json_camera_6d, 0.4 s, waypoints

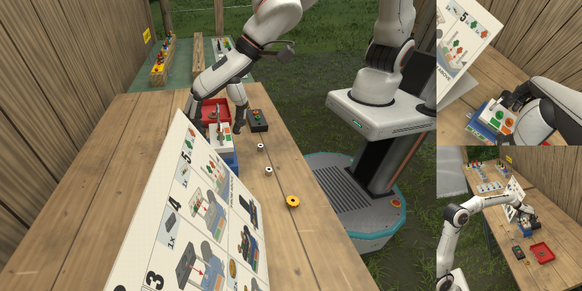R 2 -40 567, 7 78 63, -99 13 -5, 68, tips 22 22 177, 30 111 178, 5 111 178, -18 111 172, -39 114 155. Camera 439, -6 -78 -63
{"arm": {"position": [0.002, -0.040, 0.567], "rotation": [0.121, 0.619, -0.776, -0.990, 0.129, -0.051], "gripper": 0.068, "thumb": [0.022, 0.022, 0.177], "index": [0.030, 0.111, 0.178], "middle": [0.005, 0.111, 0.178], "ring": [-0.018, 0.111, 0.172], "little": [-0.039, 0.114, 0.155]}}

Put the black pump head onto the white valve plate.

{"arm": {"position": [0.003, -0.109, 0.519], "rotation": [0.121, 0.619, -0.776, -0.990, 0.129, -0.051], "gripper": 0.072, "thumb": [0.022, 0.020, 0.177], "index": [0.030, 0.113, 0.178], "middle": [0.005, 0.113, 0.178], "ring": [-0.018, 0.114, 0.173], "little": [-0.039, 0.117, 0.155]}}
